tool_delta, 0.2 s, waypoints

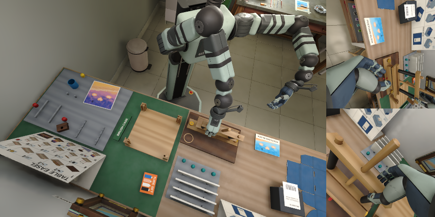R 276 744 240, 17 96 22, -30 26 -92, 41, tips 13 12 105, 17 66 105, 3 65 106, -11 65 102. L 606 719 361, -88 4 -47, -20 -93 30, 20, tips 12 -23 105, 18 -55 105, 3 -55 105, -10 -56 102. Base. Camera 962, 3 91 42, 100 -3 0

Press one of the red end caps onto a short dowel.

R500500498500500500501t500500500i500500500m500501500r500501500 L500500500500500500499t500500500i500500500m500501500r500500500 B500500500
